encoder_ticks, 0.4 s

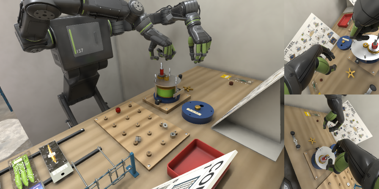R joints 116 0 -104 89 -96 56 -118, 461 157 182, 0 0 -100, 82 57 0, 13, tips 18 27 106, 18 67 108, 6 43 74, -10 40 66, -22 39 60. L joints 98 63 -87 98 88 -63 11, 536 291 173, 0 1 -100, -91 42 1, 20, tips 15 -29 124, 24 -64 125, 6 -64 125, -10 -40 66, -21 -39 60. Torso joints 359. Base. Camera 920 -343 408, -67 55 -49, 66 75 -7
3369,2049,861,3061,958,2682,702,13,18,27,106,18,67,108,6,43,74,-10,40,66,-22,39,60,3166,2770,1054,3164,3048,1328,2173,20,15,-29,124,24,-64,125,6,-64,125,-10,-40,66,-21,-39,60,359,0,0,2048

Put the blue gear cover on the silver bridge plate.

3378,2071,860,3096,953,2686,720,14,18,26,106,17,68,108,6,44,74,-10,40,66,-21,39,59,3157,2754,1054,3153,3048,1336,2166,28,15,-23,124,24,-70,125,6,-70,125,-10,-40,65,-21,-39,60,359,0,0,2048
